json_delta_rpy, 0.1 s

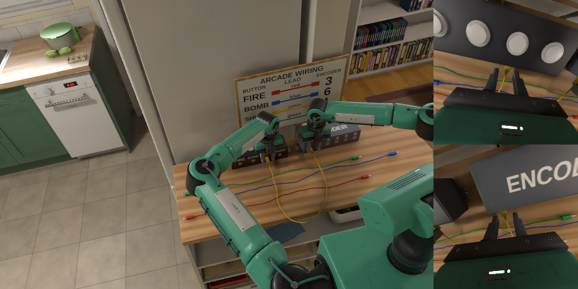R 688 -59 57, 0 1 -100, -6 -100 -1, 32. L 687 137 56, 0 0 -100, 6 -100 0, 32. Base. Camera -211 376 1130, 70 -3 -72, -18 -98 -13

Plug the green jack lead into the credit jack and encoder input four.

{"right": {"position": {"x": -7.0, "y": -9.2, "z": 6.0}, "rotation": {"roll": 0.0, "pitch": 0.0, "yaw": -5.6}}, "left": {"position": {"x": -6.4, "y": 19.6, "z": 5.9}, "rotation": {"roll": 0.0, "pitch": -0.1, "yaw": 4.8}}}
